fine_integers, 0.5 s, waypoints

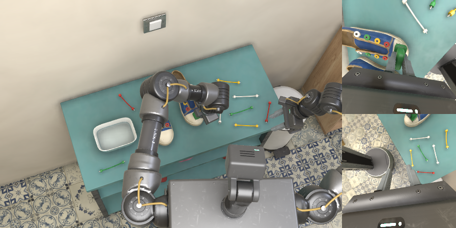R 430 -229 1006, 0 50 -87, 100 0 0, 40. L 524 28 884, 23 11 -97, -87 -42 -25, 17. Base. Camera -225 220 2674, 38 -4 -92, -3 -100 3
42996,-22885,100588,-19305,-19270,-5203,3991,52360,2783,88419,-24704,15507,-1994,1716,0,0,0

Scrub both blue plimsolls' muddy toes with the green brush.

43082,-23125,100473,-19295,-19248,-5206,3990,51511,4158,88245,-24677,15510,-1999,31,5,0,-2
